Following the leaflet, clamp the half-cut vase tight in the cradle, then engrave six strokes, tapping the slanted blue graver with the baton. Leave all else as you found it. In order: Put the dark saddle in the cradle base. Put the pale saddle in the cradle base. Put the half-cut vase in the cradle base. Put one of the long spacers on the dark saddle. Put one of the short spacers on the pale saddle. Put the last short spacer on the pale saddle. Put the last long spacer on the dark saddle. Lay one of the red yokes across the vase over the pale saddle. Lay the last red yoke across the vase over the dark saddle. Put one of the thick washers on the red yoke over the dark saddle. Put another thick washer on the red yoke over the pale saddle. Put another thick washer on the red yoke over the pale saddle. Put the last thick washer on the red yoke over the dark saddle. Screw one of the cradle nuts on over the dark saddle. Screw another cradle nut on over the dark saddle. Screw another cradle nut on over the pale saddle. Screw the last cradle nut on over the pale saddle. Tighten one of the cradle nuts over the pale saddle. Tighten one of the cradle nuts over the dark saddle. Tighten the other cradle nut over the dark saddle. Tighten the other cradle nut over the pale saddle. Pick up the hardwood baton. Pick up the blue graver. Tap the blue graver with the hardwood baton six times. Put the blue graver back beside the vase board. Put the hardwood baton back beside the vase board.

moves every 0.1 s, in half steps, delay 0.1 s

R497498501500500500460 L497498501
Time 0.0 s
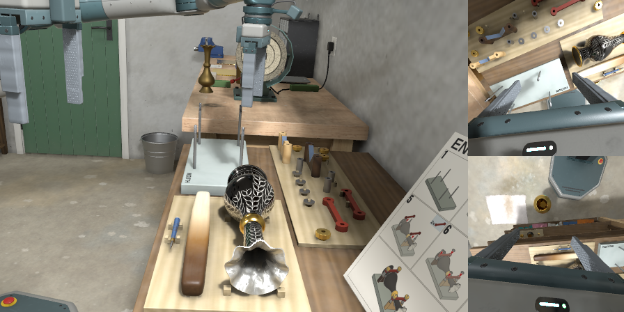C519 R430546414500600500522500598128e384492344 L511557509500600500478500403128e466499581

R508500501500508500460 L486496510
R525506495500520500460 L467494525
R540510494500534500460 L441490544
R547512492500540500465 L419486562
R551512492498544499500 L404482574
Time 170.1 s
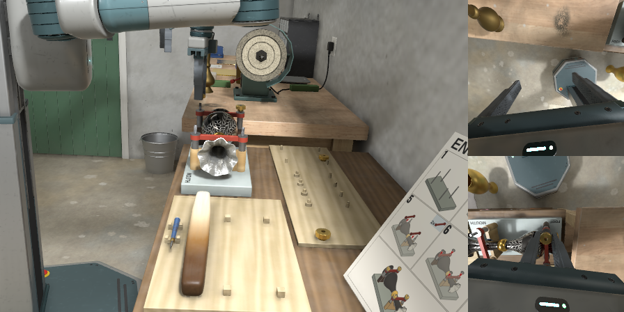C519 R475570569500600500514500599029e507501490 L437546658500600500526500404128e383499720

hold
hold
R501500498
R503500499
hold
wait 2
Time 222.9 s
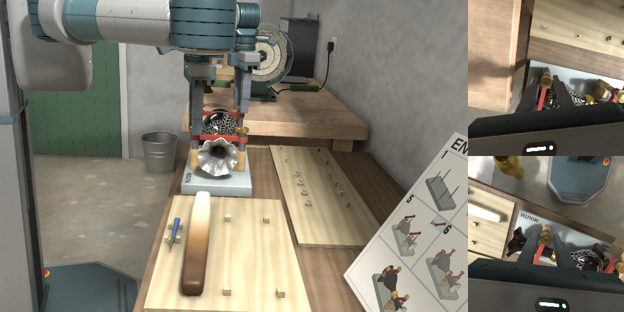C519 R477581517500600500457500590037e485510433 L506578570500600501555501417037e470505647

R497498501501362498500e502496501 L497498501498362499500e498494499
R497498501500362500500 L497498503498362499500
R497498501498370499500 L497498501500370500500
R497498501498408499500 L497496501500408500500
R497498501500452500500 L497498501500452500500
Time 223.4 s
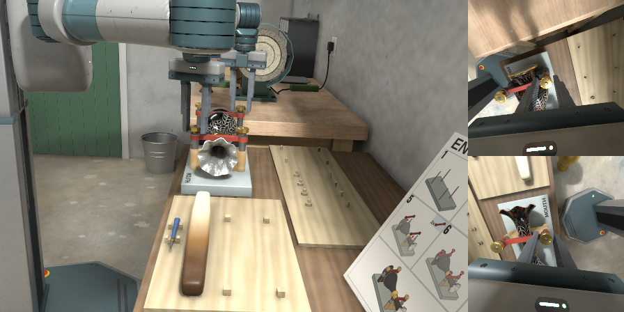C519 R477581517500600500401500513037e485510433 L506578570499600500600501501037e470504647

hold
R497498501500496500463 L497498501501496498463
hold
hold
hold
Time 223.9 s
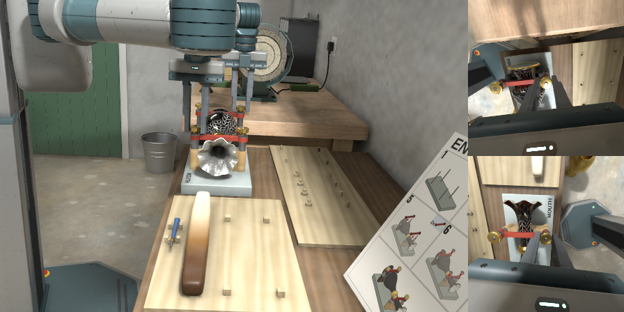C519 R477581517500600500400500509029e485510433 L506578570500600501600500505029e470504647

R497498503500508500500 L497498501498508499500
R497498503500546500500e500496500 L497498501498546499500e499498502
R497498503500590500500 L497498501500590500500
R497498501500622500500 L497498501500622500500
R497498501500634500500e499500497 L497498501500634500500
R497498501500638500500 L497498501500638500500
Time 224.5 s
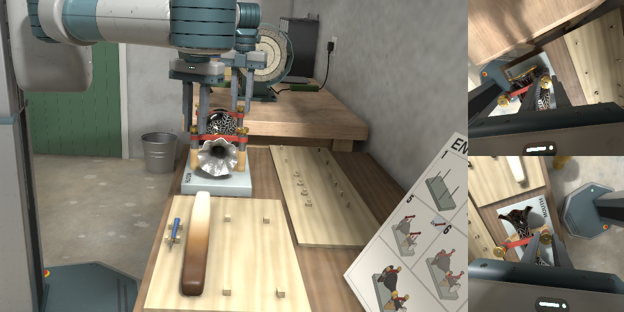C519 R477581517500600500418500558029e485510433 L506578570500600500589500454029e470505647

R497498501500638500500 L497498501500638500500
R497498501500638500500e500500500 L496498501500638500500e500506500
R498498499500638500500 L496498501500638500500
R498498499500640500500 L495498503500638500500
R498498499500640500500e499502497 L495498503499638502500
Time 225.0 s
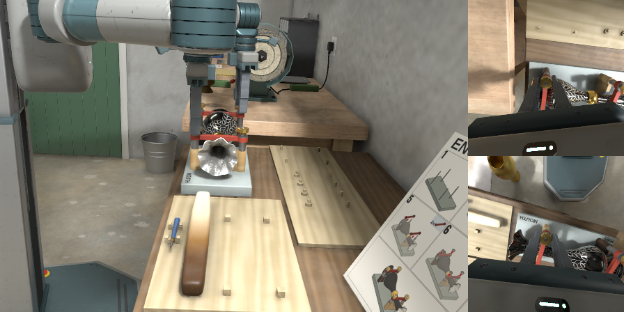C519 R477581517500600500517500598029e485510433 L506578570500600500496500400029e470506647

R498498499500638500500 L495498503499638502500
R499498497500638500500e498496499 L497498503502638501500e501506498
R499498497500638500500 L497498503500638500500
R499498497500640500500 L497498503500638500500
R497498497500640500500e500498500 L497498503502638501500e498504499
